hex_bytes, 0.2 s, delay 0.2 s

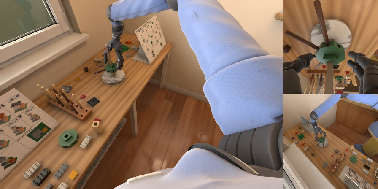R -224 566 775, -25 88 -40, 84 0 -54, 108, tips 0 -66 177, 15 64 178, -15 64 178. Base. Camera 687, 0 76 65, 100 0 0

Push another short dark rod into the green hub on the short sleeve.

7EB7FF7868008008004A6800800800800800800800800800800800800
